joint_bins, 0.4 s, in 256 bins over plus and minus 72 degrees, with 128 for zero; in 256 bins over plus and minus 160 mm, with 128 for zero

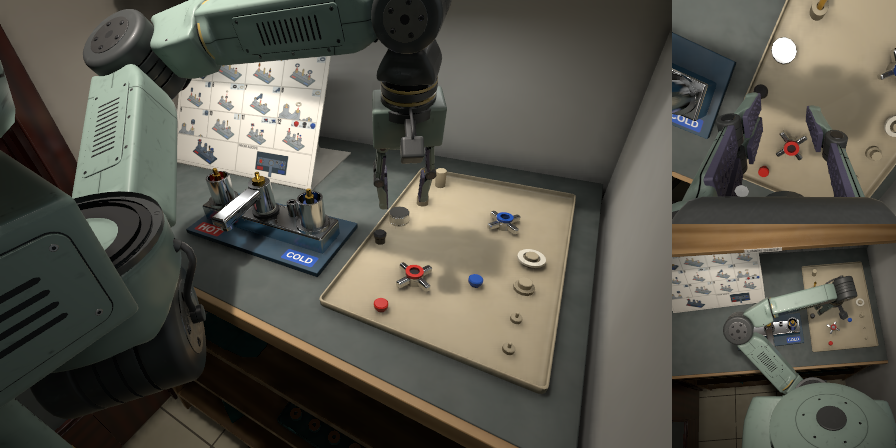R joints -55 114 67 123 69 98 74, 604 -61 115, 17 12 -98, 55 -84 0, 45. Torso joints 582. Base. Camera 190 -288 403, 61 53 -59, 61 -79 -9

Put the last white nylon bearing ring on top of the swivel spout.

156 125 145 109 130 125 109 95 128 128 128 128
